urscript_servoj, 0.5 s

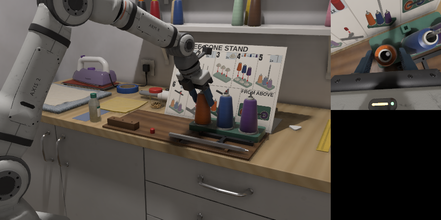R joints 34 24 91 0 36 1, 607 -364 111, 40 -27 -88, -56 -83 0, 57. Torso joints 414. Camera -449 -511 421, 92 24 -31, 25 -97 -1
servoj([0.5861, 0.4213, 1.5844, -0.0067, 0.6326, 0.0117])
rq_move(122)
set_torso([0.414])

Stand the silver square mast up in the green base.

servoj([0.5876, 0.3873, 1.5903, -0.0047, 0.6606, 0.0089])
